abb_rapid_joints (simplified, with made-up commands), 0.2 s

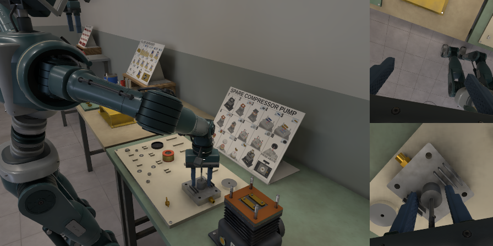R joints 75 68 -106 97 -100 61 -23, 410 -388 46, 0 0 -100, -81 58 0, 42. L joints 20 136 2 106 139 -100 12, 283 396 512, 0 0 -100, 0 -100 0, 110. Torso joints 438. Base. Camera -95 -960 605, 55 73 -40, 80 -60 0
T_ROB_R: MoveAbsJ [75.4,68.2,-106.0,96.8,-99.7,61.5,-22.6], v10, fine, tool0;
T_ROB_R: g_MoveTo 42.2;
T_ROB_L: MoveAbsJ [20.0,135.7,1.8,105.6,139.1,-99.5,12.3], v10, fine, tool0;
T_ROB_L: g_MoveTo 110.0;
Set_torso [437.8];
Set_base [0.0,0.0,0.0];

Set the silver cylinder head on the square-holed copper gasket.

T_ROB_R: g_MoveTo 3.6;
Set_base [-0.1,-0.2,0.0];
